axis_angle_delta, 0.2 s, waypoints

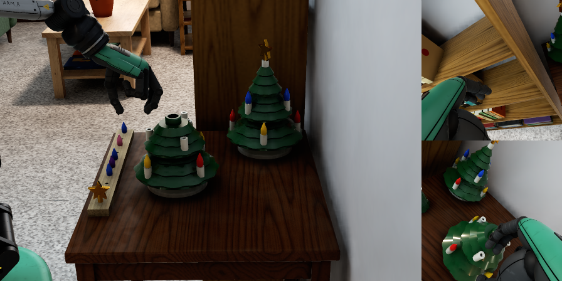R 418 -428 169, 1 -1 -100, 97 -26 1, 39, tips 15 20 124, 24 74 125, 6 73 125, -10 40 64, -21 39 57. L 489 -84 323, 0 0 -100, -100 0 0, 96, tips 15 12 123, 21 -106 124, 4 -106 125, -13 -107 122, -28 -104 102. Camera 169 -1526 605, 31 85 -42, 93 -36 -3

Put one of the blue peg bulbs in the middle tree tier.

right position: -3.5 1.6 -2.2; rotation: 0.08 0.02 1.00 9.0; gripper: 3.9; thumb: 0.0 0.0 0.0; index: 0.0 -0.1 0.0; middle: 0.0 0.0 0.0; ring: 0.0 0.0 0.2; little: 0.0 0.0 0.2
left position: 0.0 0.0 0.0
